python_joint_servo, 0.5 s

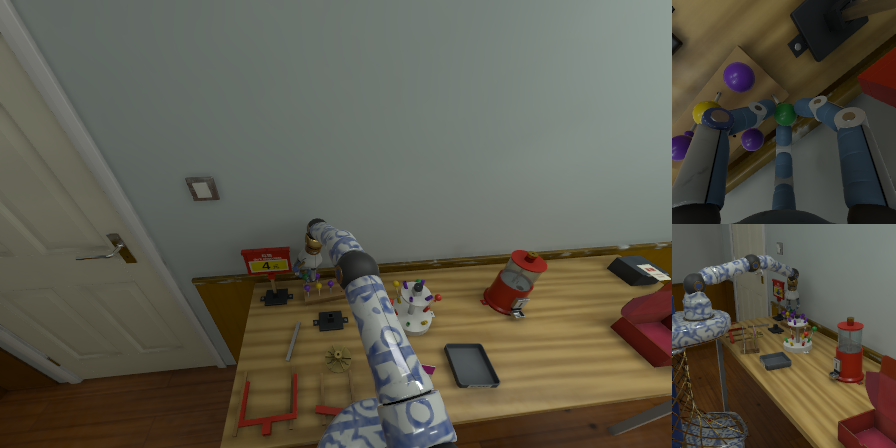R joints -8 72 11 43 3 60 -13, 699 185 93, 5 23 -97, 92 36 13, 23, tips 0 -19 147, 18 10 146, -17 10 147. Torso joints 586. Base. Camera 27 141 845, 80 -9 -59, -12 -99 0
arm.servo_j([-0.132, 1.252, 0.187, 0.753, 0.051, 1.054, -0.224])
arm.gripper.move(0.023)
arm.move_thumb(0.000, -0.019, 0.147)
arm.move_index(0.018, 0.010, 0.146)
arm.move_middle(-0.017, 0.010, 0.147)
torso.move(0.586)
base.move(0.000, 0.000, 0.000)

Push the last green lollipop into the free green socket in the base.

arm.servo_j([-0.132, 1.219, 0.187, 0.754, 0.051, 1.084, -0.217])
arm.gripper.move(0.004)
arm.move_thumb(0.000, -0.007, 0.142)
arm.move_index(0.005, 0.002, 0.140)
arm.move_middle(-0.003, 0.002, 0.140)
